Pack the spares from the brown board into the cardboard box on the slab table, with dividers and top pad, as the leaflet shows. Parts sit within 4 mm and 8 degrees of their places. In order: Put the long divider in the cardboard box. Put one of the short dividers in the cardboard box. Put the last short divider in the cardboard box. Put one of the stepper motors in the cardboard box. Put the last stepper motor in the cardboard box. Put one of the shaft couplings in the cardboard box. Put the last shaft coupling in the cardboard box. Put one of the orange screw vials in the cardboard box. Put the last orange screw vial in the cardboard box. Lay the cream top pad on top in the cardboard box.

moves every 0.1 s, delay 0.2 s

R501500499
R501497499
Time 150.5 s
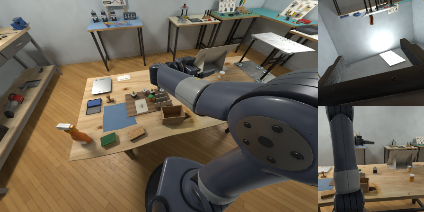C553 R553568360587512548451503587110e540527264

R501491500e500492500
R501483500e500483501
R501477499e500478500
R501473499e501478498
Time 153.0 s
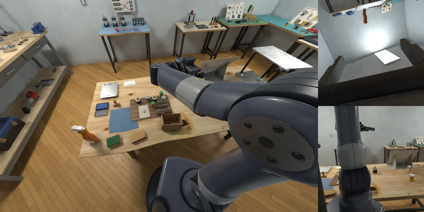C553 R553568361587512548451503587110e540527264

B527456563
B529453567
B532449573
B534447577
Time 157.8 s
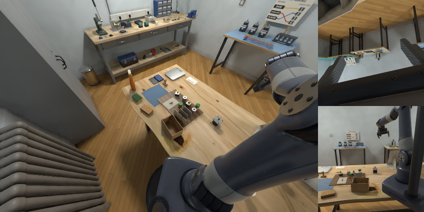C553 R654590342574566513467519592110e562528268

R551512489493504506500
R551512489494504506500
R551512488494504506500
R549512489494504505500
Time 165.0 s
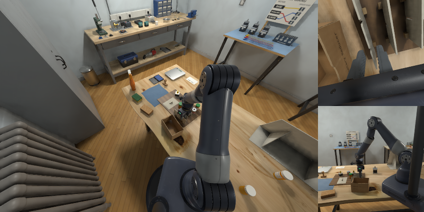C553 R550687362500600500579500561024e550556317

hold
hold
R501499499500500500476
hold
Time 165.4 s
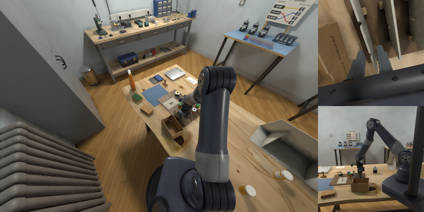C553 R550691362500600500579500561024e550559319

hold
hold
hold
hold
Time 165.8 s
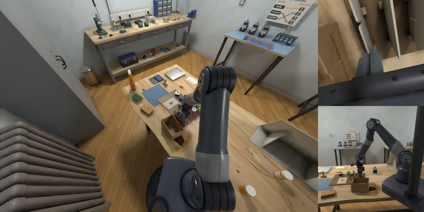C553 R550691362500600500579500561003e550559319

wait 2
R500495499
R500490499
R500488499
R500486499
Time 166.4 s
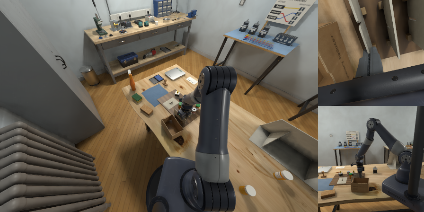C553 R550689362500600500579500561002e550558319

R500479499
R501471498
R500461498
R497454495500502500500
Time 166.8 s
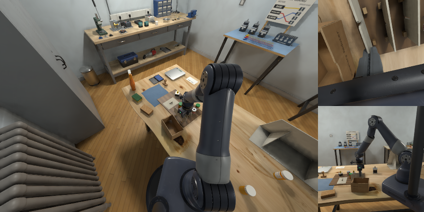C553 R550682362500600500579500561002e550554315

R490456486500504500500
R483462477500507500500
R476475468500510500500
R472488462499512500500
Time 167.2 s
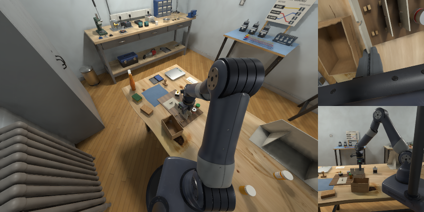C553 R547664358500600500582500557002e548543303

R472501462499512501500
R474508465500511501500
R479510472500509501500
R485508480500506500500
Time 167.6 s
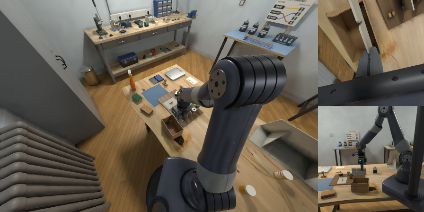C553 R535660343500600500591500542002e543536291

R493505490500503500500
hold
hold
hold
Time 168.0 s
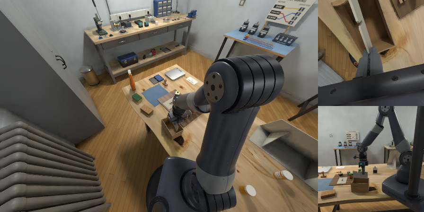C553 R530663336500600500594500535002e540535289

hold
hold
hold
R501500500
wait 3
R502505498
R502511498
R502514498
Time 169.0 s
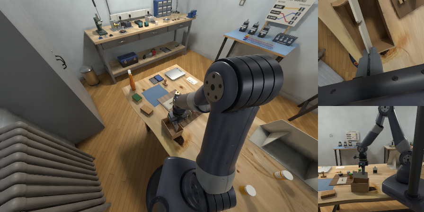C553 R530663336500600500594500535002e540535289

R501513498
R501513499
R501513499500499500500
R502511499500497500500
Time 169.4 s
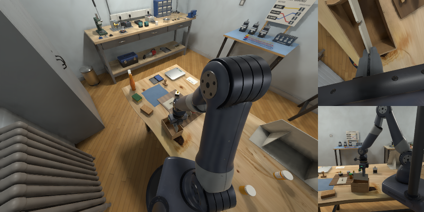C553 R530669336500600500594500535002e539537293

R502509500500495500500
R502509500500493500500
R502510500500493500500
R502513500500494500500
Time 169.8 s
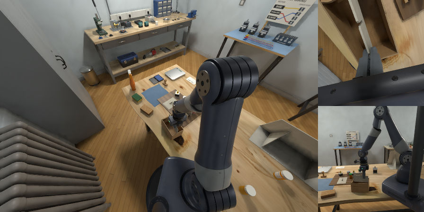C553 R531674336500600500592500539002e539540298

R502516500500495501500
R501520499
R501524499
R501525500
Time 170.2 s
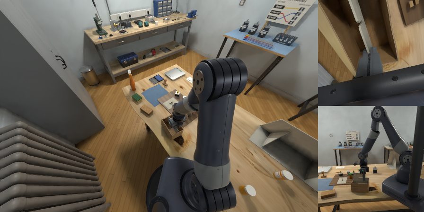C553 R532680336500600499588500547002e538544303

R501522500
R500516499
R500510499
R501505499
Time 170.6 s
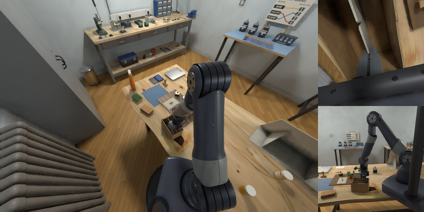C553 R532690336500600499588501548002e537551311

R501503499
hold
hold
R501501499
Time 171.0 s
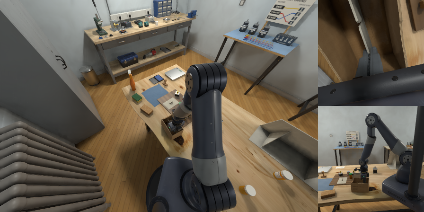C553 R532692336499600499588501548002e537553313

R501500499500500500510
R501500499500500500506
hold
hold
hold
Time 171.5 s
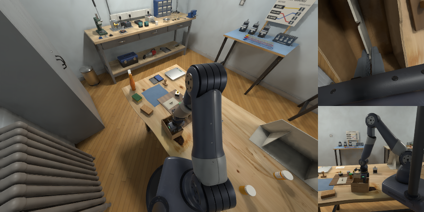C553 R532693336500600499588501548006e537553313

hold
hold
hold
R500499500500500500510
hold
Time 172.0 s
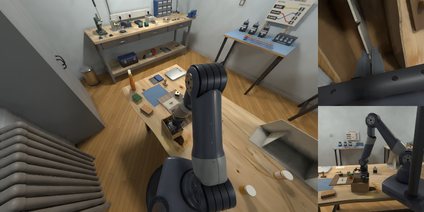C553 R532692336500600499588501548006e537552313

hold
R501500499
hold
hold
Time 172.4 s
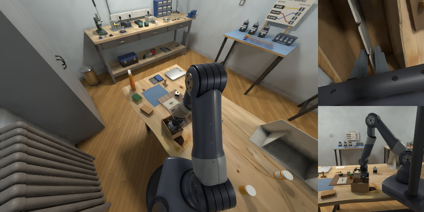C553 R532692336500600499588501548016e537552313

hold
R501492499
R501482499
R501471499
R501463500500500500520
R505457505502500500500
